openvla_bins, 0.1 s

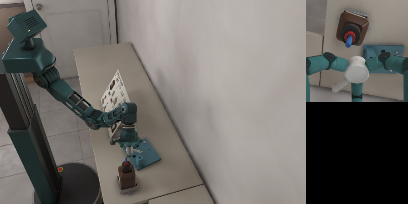R -121 254 1388, -3 75 66, -4 -66 75, 28, tips 0 -22 135, 19 11 135, -20 11 135. Base. Camera 1377, 3 -75 -66

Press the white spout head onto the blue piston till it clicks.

128 130 125 128 130 130 24 128 128 128 128 128 128 128 128 128 128 128 128
